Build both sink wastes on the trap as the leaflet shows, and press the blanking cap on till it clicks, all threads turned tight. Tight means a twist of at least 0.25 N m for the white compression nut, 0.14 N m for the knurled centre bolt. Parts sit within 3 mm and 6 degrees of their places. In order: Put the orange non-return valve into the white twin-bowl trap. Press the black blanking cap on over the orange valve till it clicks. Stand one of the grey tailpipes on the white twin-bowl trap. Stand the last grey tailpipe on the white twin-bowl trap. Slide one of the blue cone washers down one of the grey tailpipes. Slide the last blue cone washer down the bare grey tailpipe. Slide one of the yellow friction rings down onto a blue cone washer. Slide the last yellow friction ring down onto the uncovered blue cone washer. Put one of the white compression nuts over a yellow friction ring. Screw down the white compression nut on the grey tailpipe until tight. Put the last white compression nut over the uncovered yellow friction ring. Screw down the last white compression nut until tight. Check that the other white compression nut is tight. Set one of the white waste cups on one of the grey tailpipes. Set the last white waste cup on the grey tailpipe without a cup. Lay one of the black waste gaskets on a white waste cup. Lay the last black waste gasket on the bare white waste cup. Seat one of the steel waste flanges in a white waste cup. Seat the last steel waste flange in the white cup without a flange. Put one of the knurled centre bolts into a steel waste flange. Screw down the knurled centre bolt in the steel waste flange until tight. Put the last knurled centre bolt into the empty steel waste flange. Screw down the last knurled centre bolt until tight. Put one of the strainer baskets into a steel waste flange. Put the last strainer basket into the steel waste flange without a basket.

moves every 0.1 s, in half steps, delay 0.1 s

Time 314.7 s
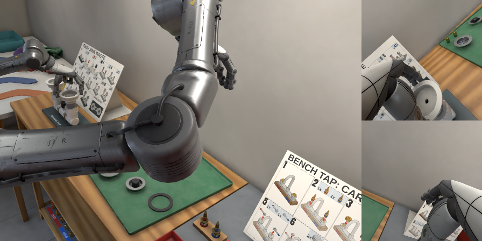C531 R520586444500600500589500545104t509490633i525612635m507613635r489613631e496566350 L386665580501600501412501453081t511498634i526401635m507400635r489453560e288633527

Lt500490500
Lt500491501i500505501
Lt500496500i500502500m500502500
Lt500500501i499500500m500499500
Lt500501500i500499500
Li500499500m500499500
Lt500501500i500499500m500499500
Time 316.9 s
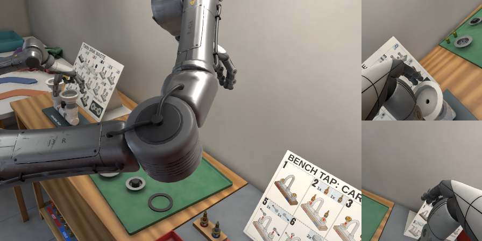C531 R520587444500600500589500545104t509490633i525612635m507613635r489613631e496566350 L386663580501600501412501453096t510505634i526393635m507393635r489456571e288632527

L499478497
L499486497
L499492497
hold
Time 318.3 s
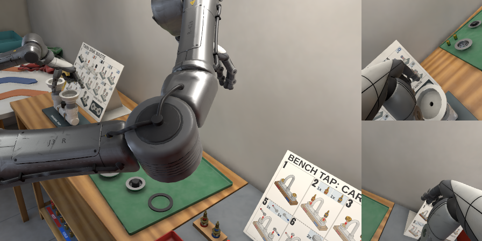C531 R520587444500600500589500545104t509490633i525612635m507613635r489613631e496566350 L386659581501600500411501454074t509510633i517387634m507452585r489456571e288630529

L499494497t501494501i500503501
L499482497t501490501i499506501
L510474494500498500500t502488501i500509501
L532476488500492500500t502489500i500510500
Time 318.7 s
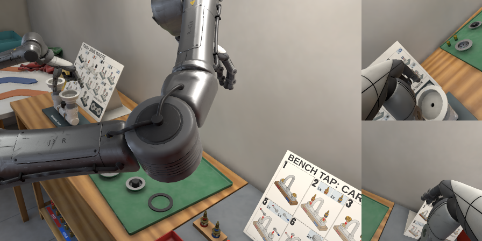C531 R520587444500600500589500545104t509490633i525612635m507613635r489613631e496566350 L386657581501600500411501454064t510503634i516392635m507453581r489456571e288629529

L559484480500488500500t502490498i500510500
L582490472500484500500t502490494i499510498
L595498461502482501500t503490491i500510495e579520539
L597506448500480500500t503490490i500510491e587532532
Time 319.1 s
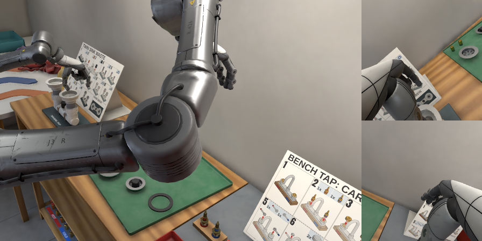C531 R520587444500600500589500545104t509490633i525612635m507613635r489613631e496566350 L400654576500600500416500445043t513489630i516406634m507453581r489456571e296629535

L591514438500480500500t502490494i500510490
L580528430501480498500t502491497i501509493
L566546425501482498500t501493499i501509497
L554560422500484500500i501510500
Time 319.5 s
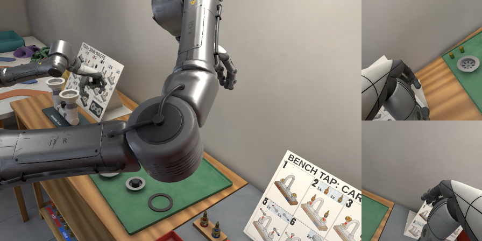C531 R520587444500600500589500545104t509490633i525612635m507613635r489613631e496566350 L418660564500600500425500433024t515477622i517419624m507453581r489456571e313636540

L545570422500486500500i500505500
L536574422500486500500t500498500i500505500
L529574418500486500500t501496500i501504500
L522574418500486500500
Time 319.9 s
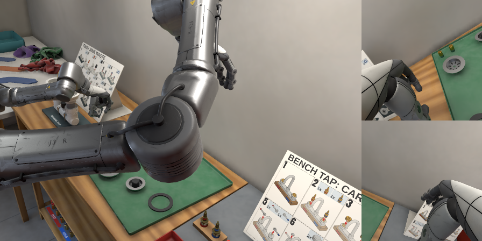C531 R520587444500600500589500545104t509490633i525612635m507613635r489613631e496566350 L427675548500600500433500425017t516473622i517427624m507453580r489456571e325650534

L516570425500486500500t500499500i500501500
L511562433498488499500t500495499i500506498m500500499r500500499
L506552448498492499500t500498500i499500500m500499500r501500500
L501542469500496500500t500497500i500503499
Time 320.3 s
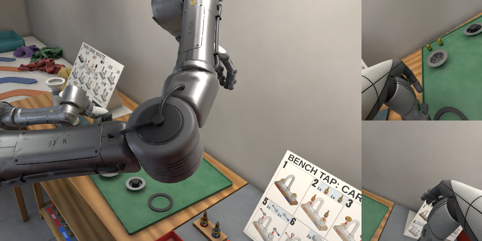C531 R520587444500600500589500545104t509490633i525612635m507613635r489613631e496566350 L431689533500600500441500420011t516469622i518432623m507453580r489456571e331663523

L499530486t500500501i500498501m500500501r500500501
L498514495i500499500
hold
hold
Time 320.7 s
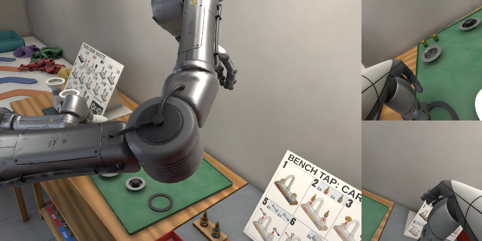C531 R520587444500600500589500545104t509490633i525612635m507613635r489613631e496566350 L431694530500600500441500419011t517468623i518430624m507453581r489456572e331666519

hold
hold
L497498501
hold
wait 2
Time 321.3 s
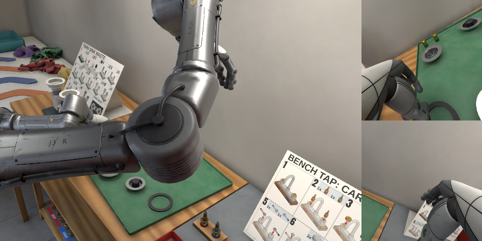C531 R520587444500600500589500545104t509490633i525612635m507613635r489613631e496566350 L431694530500600500441500419011t517468623i518430623m507453581r489456572e330666519

L498510499
L501522498
L501534498
L501540498e495504493
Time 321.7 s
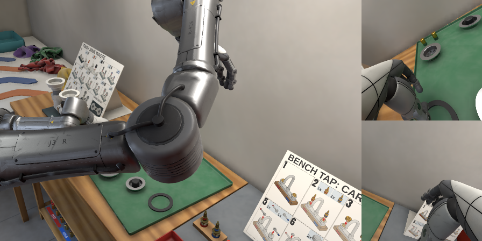C531 R520587444500600500589500545104t509490633i525612635m507613635r489613631e496566350 L431697530500600500441500419011t517468623i518430623m507453581r489456572e330667518

L498540499
L498534499
L498522499
L498514499
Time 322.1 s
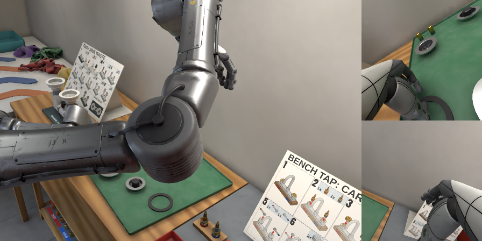C531 R520587444500600500589500545104t509490633i525612635m507613635r489613631e496566350 L431706531500600500441500419011t517468623i518430623m507453581r489456572e329667516

L499508497
hold
hold
Lt501498499i500501500
L498500499t501494500i500504501
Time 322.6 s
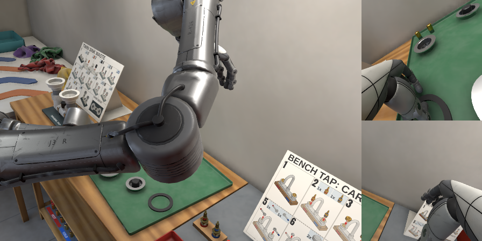C531 R520587444500600500589500545104t509490633i525612635m507613635r489613631e496566350 L432707530500600500441500419011t517468623i518430623m507453581r489456572e328668515

Li500504500
Li501505500
Lt501495500i501505500
Lt501495500i501505500
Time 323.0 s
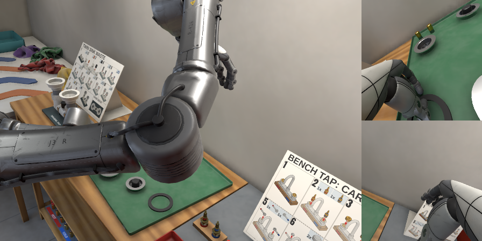C531 R520587444500600500589500545104t509490633i525612635m507613635r489613631e496566350 L431707531500600500441500419003t517463623i519435623m507453580r489456572e328668515

Lt501495500i500504500
Lt500498500i500504500
Lt500497499i500502499m500500499r500500499
Lt500496498i500503498m500500497r500500497
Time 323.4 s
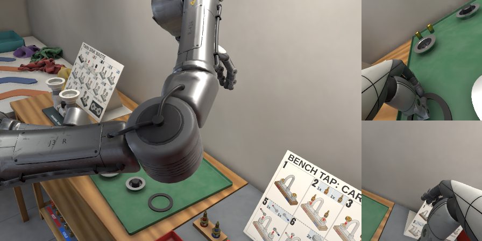C531 R520587444500600500589500545104t509490633i525612635m507613635r489613631e496566350 L432707531500600500441500419000t518459623i519438624m507453580r489456572e328668515

Lm500500496
Lt501495498i501504498r500500497
Lm500500497r500500497
Lt500495499m500500497r500500497
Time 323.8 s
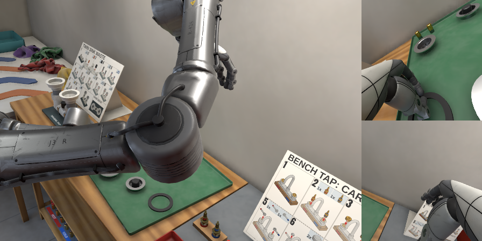C531 R520587444500600500589500545104t509490633i525612635m507613635r489613631e496566350 L431707531500600500441500419000t518458622i519438623m507453576r489456568e328668515

Lt500496499m500500497r500500497
L498496499
L498486499t500496499i500505499m500499498r500499498
L498472499
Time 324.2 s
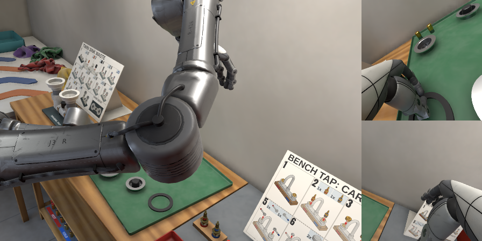C531 R520587444500600500589500545104t509490633i525612635m507613635r489613631e496566350 L431707530500600500441500419000t518458622i519438623m507453573r489456565e328668515

L499452502
L497434505500498500500e514486524
L494416519e517478536
L492406535500498500500e517470544
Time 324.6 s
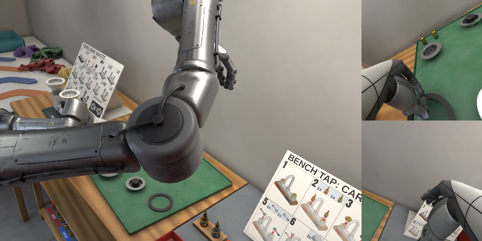C531 R520587444500600500589500545104t509490633i525612635m507613635r489613631e496566350 L431696531500600500442500419000t518458623i519439624m507452572r489455564e329666518

L489404549500496500500e516464545
L485406560500494500500e513460546
L479408564499492502500e509458546
L477408567500492500500
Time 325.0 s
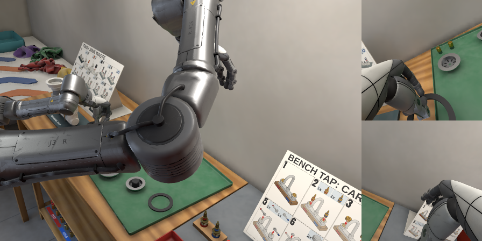C531 R520587444500600500589500545104t509490633i525612635m507613635r489613631e496566350 L429677543501600500445500417000t518458623i519439624m507452572r489455564e331659527

L473412570502490501500
L469422574502490501500
L461438584500486500500
L451458589500484500500
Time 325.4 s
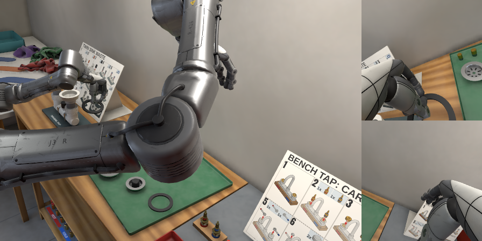C531 R520587444500600500589500545104t509490633i525612635m507613635r489613631e496566350 L423660558501600500451500413000t518458623i519439624m507452572r489455564e331650535

L445476593502482501500
L440488593502480501500
L434496592502478501500e463478505
L430498587502478501500e463478505
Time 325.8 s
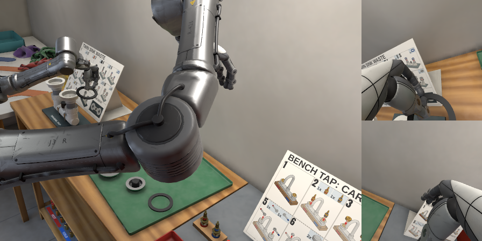C531 R520587444500600500589500545104t509490633i525612635m507613635r489613631e496566350 L411656578500600499463499407000t518458623i519439624m507452572r489455564e324645538

L425498582503476499500t500496498m500500499
L422498580503476499500t500496498
L419496577502474501500t500496498
L414498574502472501500t500496499i501504498
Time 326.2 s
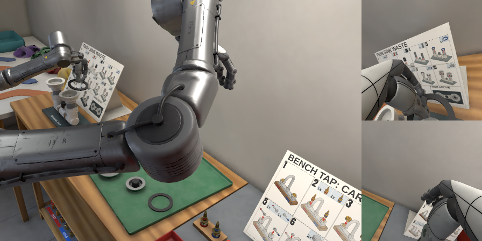C531 R520586444500600500589500545104t509490633i525612635m507613635r489613631e496566350 L396656596501600499479499402000t518458622i519439624m507452571r489455564e316641538

L411498567502472501500t499496499
L408500564504472502500t499496499
L408498559504470502500t499495498e476486498
L408500555502470501500t499495498
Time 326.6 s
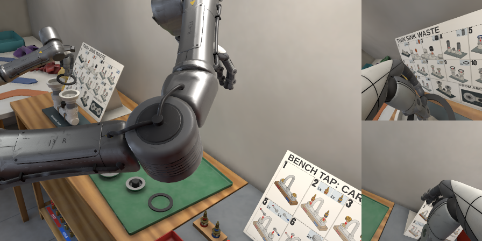C531 R520587444500600500589500545104t509490633i525612635m507613635r489613631e496566350 L377655611501600499499499400000t518458623i519439624m507452571r489455564e310639537

L419502544502474501500t499495498
L433506534502480501500t499495498
L457512520503486504500t499495498
L477518508501492503500t499495498
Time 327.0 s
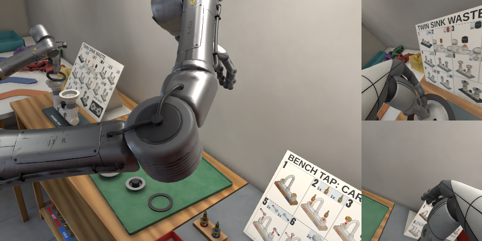C531 R520586444500600500589500545104t509490633i525612635m507613635r489613631e496566350 L361656620501600499516499401000t518458623i519439624m507452571r489455564e306637536

L491514500t499495498
Lt499495498
L499496497502500501500t499495498
Lt499495498
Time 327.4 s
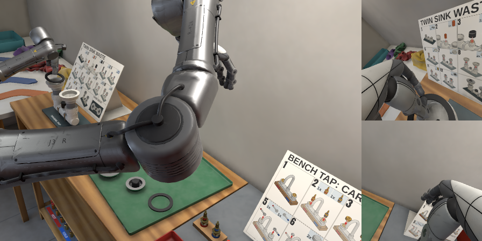C531 R520587444500600500589500545104t509490633i525612635m507613635r489613631e496566350 L360659621500600499518499402000t518458623i519439624m507452571r489455564e306638535

Lt499495498
Lt499495498
Lt499495498
L500496496t499495498
Lt499495498
Lt499495498
Lt499495498
